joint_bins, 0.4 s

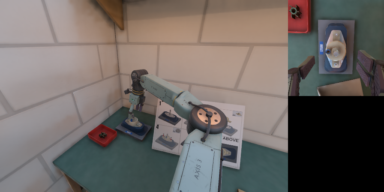R joints 41 108 -84 78 -70 90 -20, 825 33 141, 9 15 -98, 86 -51 0, 90. Torso joints 603. Base. Camera 248 -4 543, 90 -3 -44, -4 -100 0

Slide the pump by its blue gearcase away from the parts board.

132 118 120 139 120 116 133 178 128 128 128 128
